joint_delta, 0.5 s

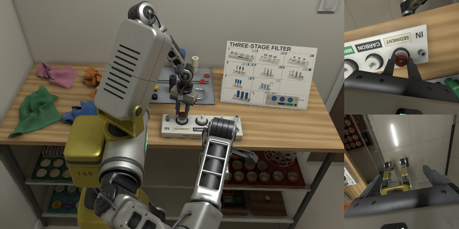R joints 132 44 -94 117 -52 98 -105, 309 -144 1169, 0 0 -100, 0 -100 0, 110. L joints -2 134 -37 133 -57 37 -109, 234 383 934, -5 -13 -99, -90 44 -1, 31. Torso joints 420. Base. Camera 193 -676 1938, 0 72 -69, 100 1 1

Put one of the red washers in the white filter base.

L470488505496476476517491 B500500500
